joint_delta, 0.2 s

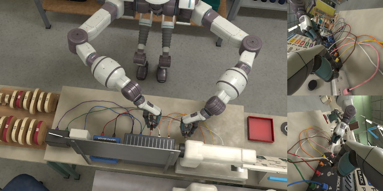R joints 139 29 -96 86 96 -37 -39, 913 68 179, 57 6 -82, 4 99 10, 2, tips 20 42 153, 24 73 155, 8 56 79. L joints 135 56 -99 87 121 -40 -78, 912 273 105, 57 -3 -82, -8 99 -9, 3, tips 20 -41 153, 24 -73 155, 9 -56 79. Torso joints 274. Base. Camera 1466 73 1757, -42 -4 -91, -13 99 1

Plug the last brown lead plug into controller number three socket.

R487496491491488512508498t503512497i502489497m500500501 L488492486484518516472497t501491497i502509497m500500501 B500500500
